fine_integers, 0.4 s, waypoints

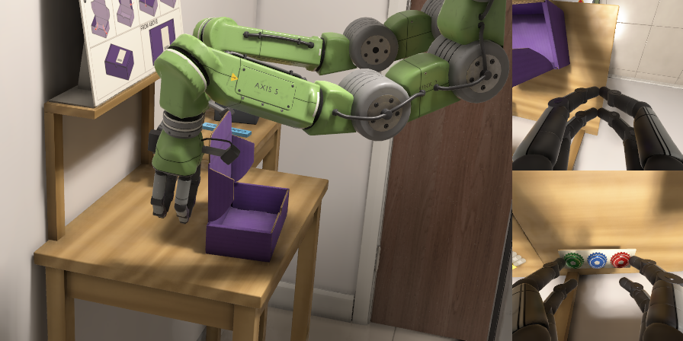R 629 1 895, 34 -1 -94, 4 100 0, 92, tips 18 -54 146, 18 54 147, -18 42 147, -18 -41 146. L 479 403 940, 11 -16 -98, -7 98 -17, 0, tips 18 8 146, 18 -5 146, -18 -6 146, -18 7 146. Base. Camera 63 1574 1498, 22 -90 -36, -96 -26 6
62941,56,89471,501,27915,-74,9208,1842,-5435,14649,1842,5372,14660,-1842,4188,14674,-1842,-4055,14643,47917,40346,94023,-1181,30218,-2504,0,1847,840,14573,1842,-471,14575,-1842,-631,14571,-1842,669,14581,0,0,0

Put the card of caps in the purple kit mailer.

62803,-74,89602,501,27912,-72,7715,1841,-4622,14678,1842,4127,14680,-1842,4219,14674,-1842,-4087,14643,47857,40338,94058,-1179,30203,-2492,27,1847,840,14673,1842,-671,14675,-1842,-831,14671,-1842,848,14689,8,-15,-2
